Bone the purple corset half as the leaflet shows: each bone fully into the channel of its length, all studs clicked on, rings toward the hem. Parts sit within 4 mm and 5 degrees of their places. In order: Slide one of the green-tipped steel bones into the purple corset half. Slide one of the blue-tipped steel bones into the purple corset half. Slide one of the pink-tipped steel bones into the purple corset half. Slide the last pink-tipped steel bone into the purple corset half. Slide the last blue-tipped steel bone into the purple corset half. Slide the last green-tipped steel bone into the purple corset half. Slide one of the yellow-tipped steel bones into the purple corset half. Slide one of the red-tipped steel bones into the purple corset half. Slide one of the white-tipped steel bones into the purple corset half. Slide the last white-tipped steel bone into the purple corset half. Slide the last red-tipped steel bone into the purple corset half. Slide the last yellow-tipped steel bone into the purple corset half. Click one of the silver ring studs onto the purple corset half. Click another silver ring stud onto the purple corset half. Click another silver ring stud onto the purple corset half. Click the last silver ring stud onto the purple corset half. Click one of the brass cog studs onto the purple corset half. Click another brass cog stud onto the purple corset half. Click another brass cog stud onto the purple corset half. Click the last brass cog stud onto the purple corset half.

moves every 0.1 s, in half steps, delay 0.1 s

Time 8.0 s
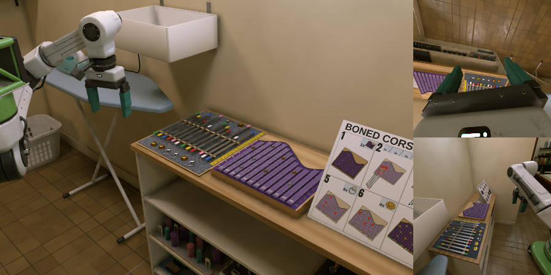C529 R432616494500600500408500538094e362596517

hold
B502502500
B508506500
B516512500
B523517500
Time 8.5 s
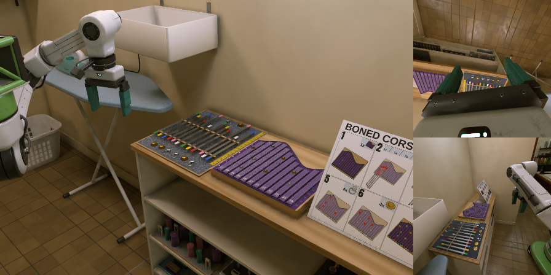C529 R431616497500600500408500538094e361596519

B529521500
B533524500
B534525500
B534525501
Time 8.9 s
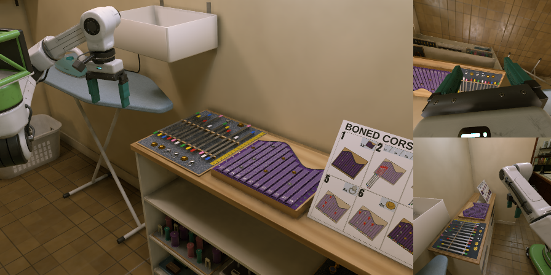C529 R427616513500600500408500538094e358596533

B532524501
B528521500
B522516500
B515510500
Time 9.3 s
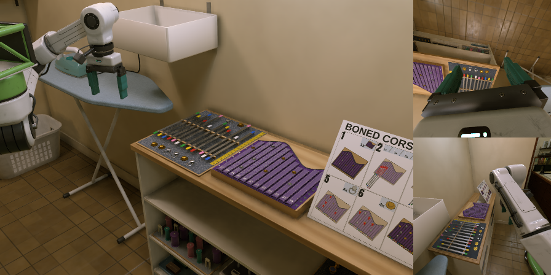C529 R423616529500600500408500538094e353596552

hold
hold
hold
hold
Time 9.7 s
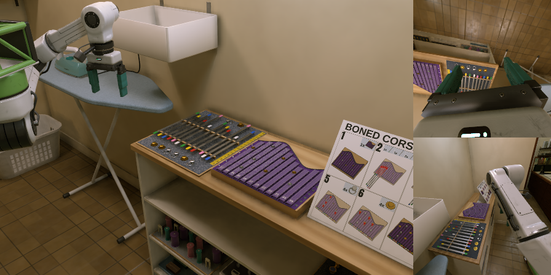C529 R422616531500600500408500538094e352596554

hold
hold
R514506497497518501460e504484498
R529514492496538502460e509468496
R542520489494558506460e520450494
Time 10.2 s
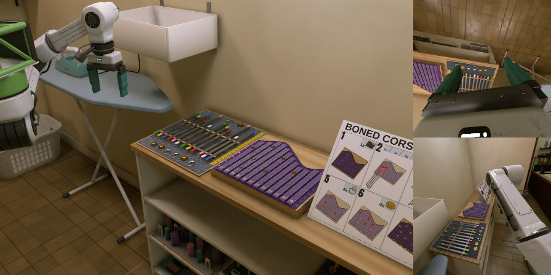C529 R424617531499600499411500546094e353592554

R552526488491572506460e534438491
R557528489493578507460e549444493
R556528490493578507460e566472501
R558528491494580510460e577480501
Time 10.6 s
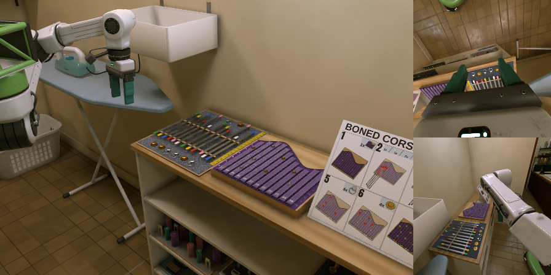C529 R435623528492600496445499584061e364582553

R558528491496580510460e584492501
R558528491499580509468e588510503
R558528491501580510500e585502497
R559528493502580511500e581486488
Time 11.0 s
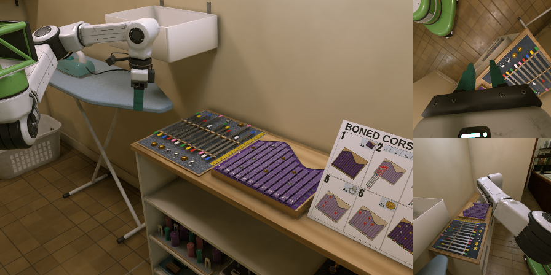C529 R446628527484599499493500600029e377582553

R558526494502580511500e578490485
R559528497505580510500e574506488
R560528495506580509500e573510485
R563528495507578507500e567510483
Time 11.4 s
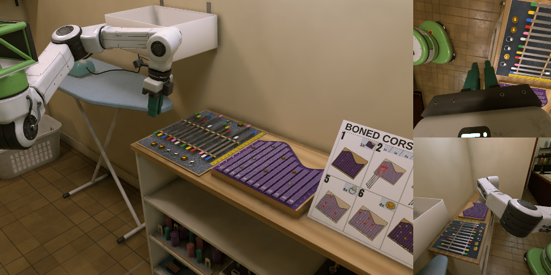C529 R458634526479597512550500587015e394581551

R563526495508578505500e558506483
R564528496511580505500e550508484
R565528494511580505500e546508484
R565526494512580503500e537508486
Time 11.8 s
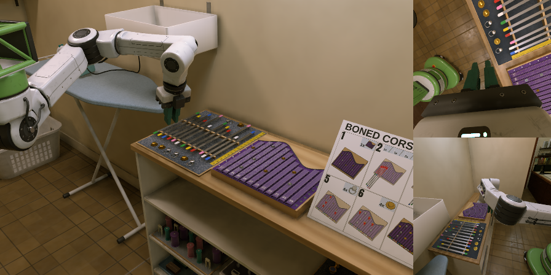C529 R473641525487594530592500539015e409584546

R566526492512580500500e528508489
R567526491510580499500e520510494
R570528490511580498500e513524501
R569526489510580495500e508534505
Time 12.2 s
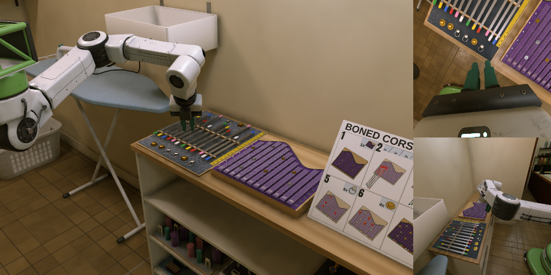C529 R487647523507591540598500482015e415587545

R566526490510576495500e499530509
R554520489508564495500e495520508
R540516492505548496500
R521508497502526497500
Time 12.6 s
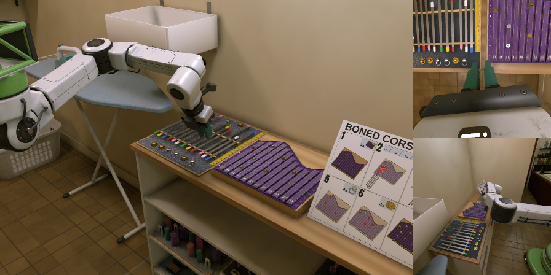C529 R499652521527589538580501440015e415591546

hold
hold
hold
hold
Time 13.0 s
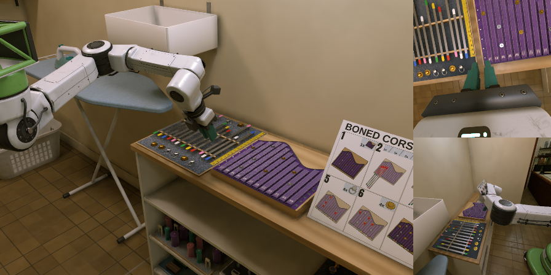C529 R502653521533588535573500431015e414592546

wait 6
R489506514497500501500
R476514530496500502500
R463526550494500506500
R453536563492500509500
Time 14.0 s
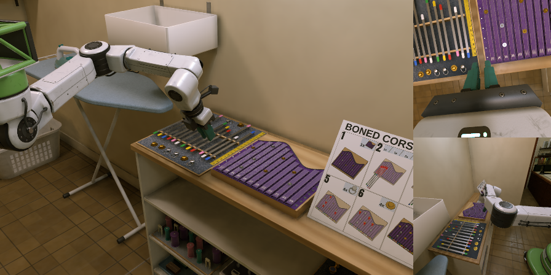C529 R499654524532588534573500432015e411593548

R446540575490500508500e427524529
R443540575490500508500
R443540575489500510500
R443540575489500510500
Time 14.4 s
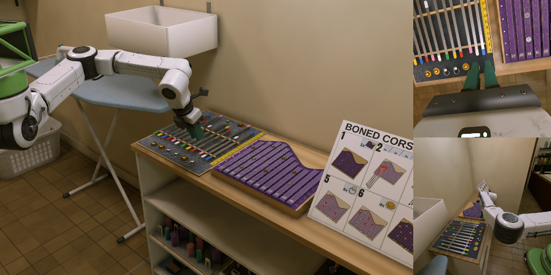C529 R489662538527592528573500431015e397599554

R443540575490500508500
R444540573492500509500e444524510
R449540569492500509500e454520506
R456540562493500507500
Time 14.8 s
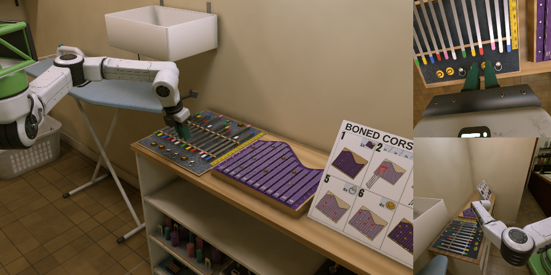C529 R477671554520596521573500431015e384605557

R470540540494500506500
R485532519
R494520506
hold
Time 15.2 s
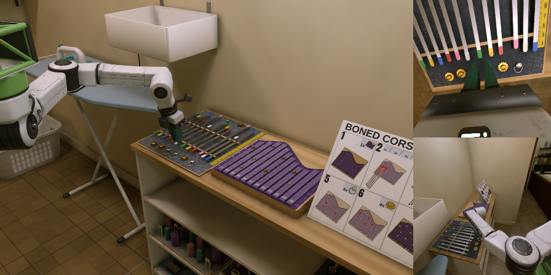C529 R470679563517597517573500431015e379610558

hold
hold
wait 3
R509514508
R515530517
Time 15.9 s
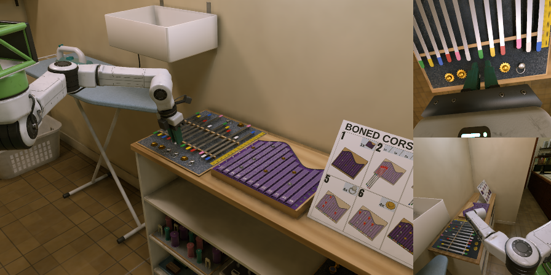C529 R470680564517597517573500431015e379612558

R515538514
R507534507
R503524502
R500516500
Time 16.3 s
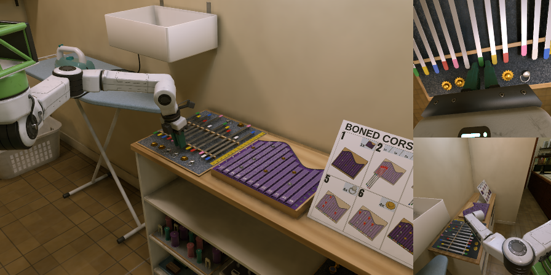C529 R473687566516597517573500431015e382616557

hold
hold
hold
R500498500500502500485
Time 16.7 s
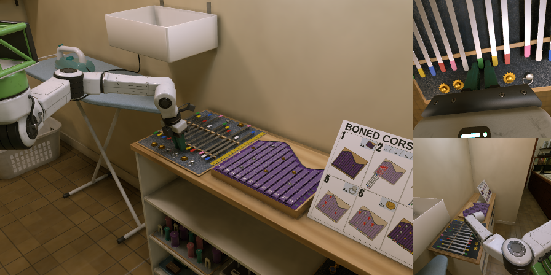C529 R473689566517597517573500431015e382617557

hold
R500500500500500500500
hold
hold
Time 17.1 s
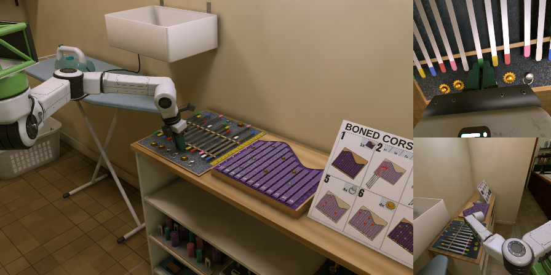C529 R473689566517597517572500431010e381617557

hold
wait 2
R500478500e502478501
R500458500e499468502
R500446500
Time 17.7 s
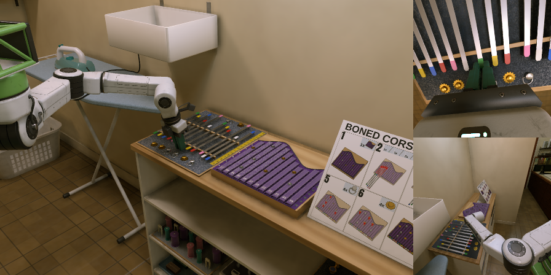C529 R473686566517597517572500431010e381613557

R500454500
R500472500
R500488500
hold
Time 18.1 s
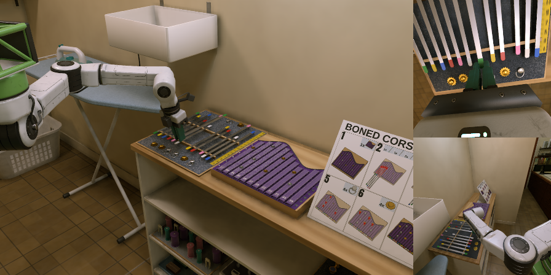C529 R473678566516597517572500431010e381610557

hold
hold
R498500477
R495498452
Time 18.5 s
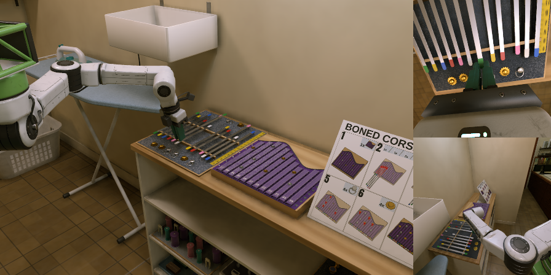C529 R472678565517597517572500431010e381610557

R492496424
R489496405e503484499
R487498393
R485498389
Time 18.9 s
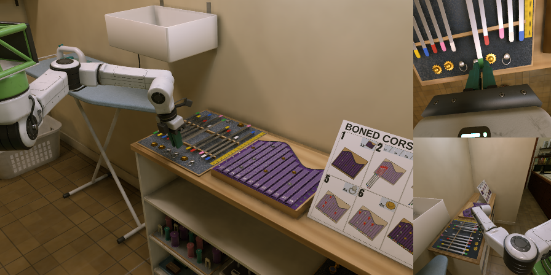C529 R471678549517597518572500431010e381609557

R485496389
R487496390e539492494
R488496388499500502500e546490494
R487496390e556494490
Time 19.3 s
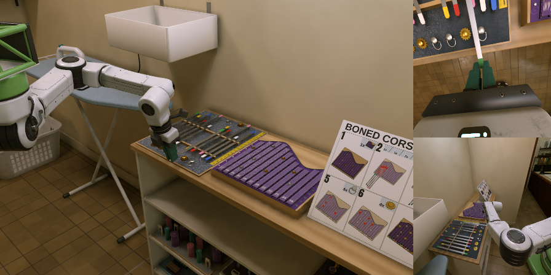C529 R468677526517597518572500431010e386607557

R487498390e562500487
R485500389e570504483
R485496389499500502500e579502476
R487496390e585506471
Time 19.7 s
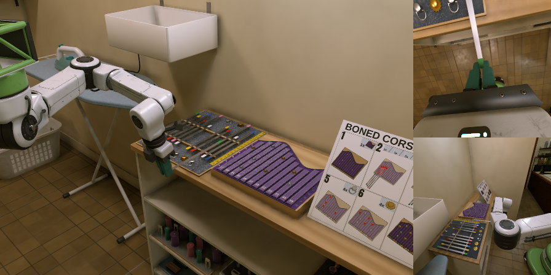C529 R465677502516597517572500431010e399606554

R489496391e593506462
R487498390e593510457
R488500395497500501500e591510449
R490508408e583516448
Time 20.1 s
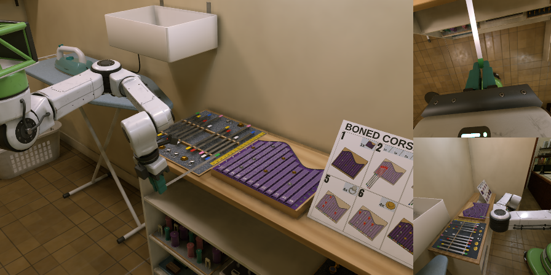C529 R462677479516597517572500431010e418608546

R492524441e556518464
R497544472
R500540493
R499526497
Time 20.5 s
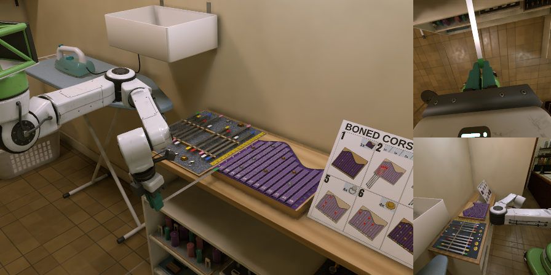C529 R461682469515598516573500431010e430612539

hold
R500504500
R500500500
hold
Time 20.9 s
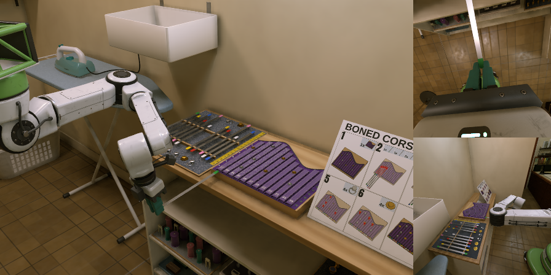C529 R461685469515598516573500431010e431614538

hold
R501500503
R502498504
R507498507
R510498511
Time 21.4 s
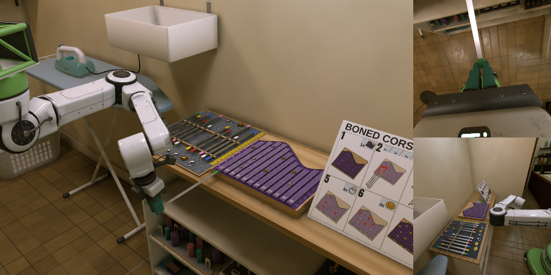C529 R461685469515598516572500431010e430614539

R514500516
R515500517
R511500509
hold
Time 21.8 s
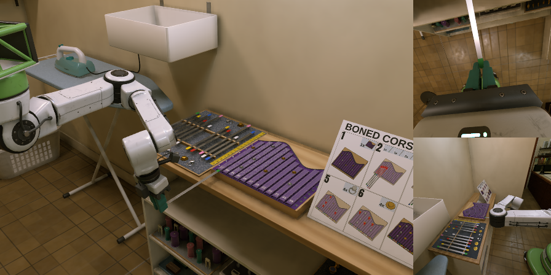C529 R464685472515598516573500431010e428614540

R500498500
hold
hold
R515500514
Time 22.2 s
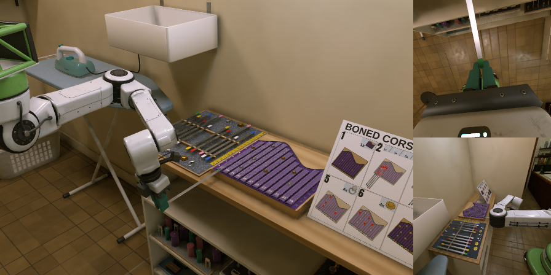C529 R464685472515598516573500431010e428614540

R532500532501502498500
R550498553
R563498566
R571500575e478488517
